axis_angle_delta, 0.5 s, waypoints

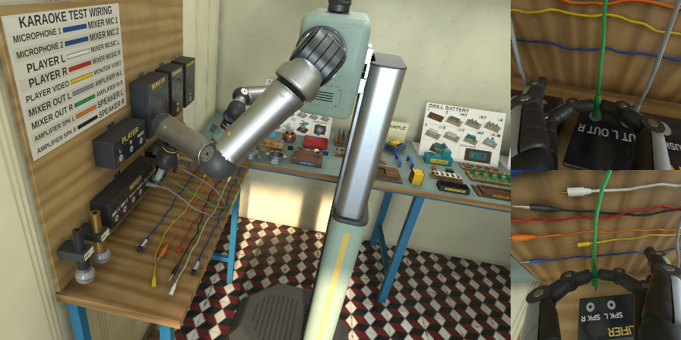R 469 -173 114, 37 9 -92, -11 99 5, 6, tips 0 -15 129, 23 77 145, 0 9 132, -23 86 142. L 568 91 120, 32 -12 -94, -5 99 -15, 6, tips 0 14 129, 23 -77 146, 0 -10 131, -23 -78 145. Base. Camera 12 1140 821, 17 -86 -48, -97 -24 9

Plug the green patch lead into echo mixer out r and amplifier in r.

right position: 0.2 0.0 -0.1; rotation: -0.17 0.99 -0.01 0.1; gripper: 0.0; thumb: 0.0 1.1 -0.8; index: 0.0 0.0 0.0; middle: 0.0 -1.3 -0.7; ring: 0.0 0.2 -0.1
left position: 0.3 0.0 0.1; rotation: -0.34 -0.53 0.78 0.5; gripper: 0.0; thumb: 0.0 -0.9 -0.5; index: 0.0 0.0 0.0; middle: 0.0 1.6 -1.0; ring: 0.0 0.1 0.0
base: 0.0 0.0 0.0
